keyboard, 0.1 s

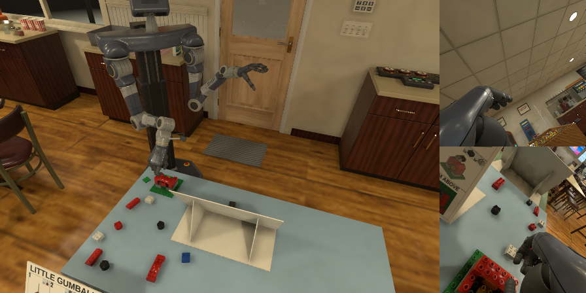R -258 846 873, 0 100 2, -31 2 -95, 13, tips 17 27 106, 17 66 107, 6 43 74, -10 41 64, -21 40 58. L 214 507 1221, 67 38 -64, -27 93 26, 96, tips 15 12 123, 21 -106 124, 4 -106 125, -13 -107 122, -28 -104 102. Base. Camera 955, 2 61 79, 100 -3 0

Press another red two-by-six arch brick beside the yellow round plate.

R> ring 0 0 1 B 0 -1 0.0
